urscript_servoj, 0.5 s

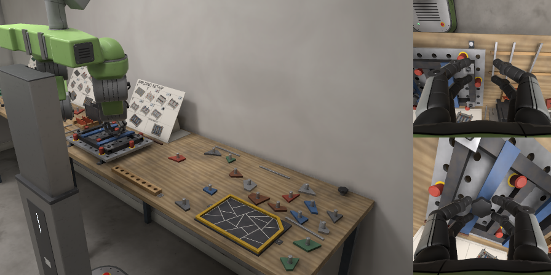R joints -56 44 11 46 136 126 73, 405 286 101, -1 0 -100, -47 88 0, 35, tips 18 -25 146, 18 25 146, -18 25 146, -18 -25 146. L joints 61 -22 89 44 57 -145 -95, 276 552 155, -1 0 -100, 2 100 0, 39, tips 18 27 146, 18 -28 146, -18 -27 146, -18 27 146. Torso joints 793. Base. Camera -623 -1245 873, 69 60 -41, 66 -76 0
servoj([-0.9760, 0.7628, 0.1968, 0.8043, 2.3694, 2.2028, 1.2815]) # right
rq_move(185) # right
set_thumb([0.018, -0.025, 0.146]) # right
set_index([0.018, 0.025, 0.146]) # right
set_middle([-0.018, 0.025, 0.146]) # right
set_ring([-0.018, -0.025, 0.146]) # right
servoj([1.0640, -0.3886, 1.5599, 0.7687, 1.0016, -2.5268, -1.6538]) # left
rq_move(177) # left
set_thumb([0.018, 0.027, 0.146]) # left
set_index([0.018, -0.028, 0.146]) # left
set_middle([-0.018, -0.027, 0.146]) # left
set_ring([-0.018, 0.027, 0.146]) # left
set_torso([0.793])
set_base([0.000, 0.000, 0.0000])

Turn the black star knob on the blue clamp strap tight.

servoj([-0.9762, 0.7175, 0.3159, 0.7117, 2.3863, 2.1725, 0.1494]) # right
set_thumb([0.018, -0.026, 0.146]) # right
set_index([0.018, 0.026, 0.146]) # right
set_ring([-0.018, -0.026, 0.147]) # right
rq_move(178) # left
set_ring([-0.018, 0.026, 0.146]) # left
set_base([0.000, 0.000, -0.0001])
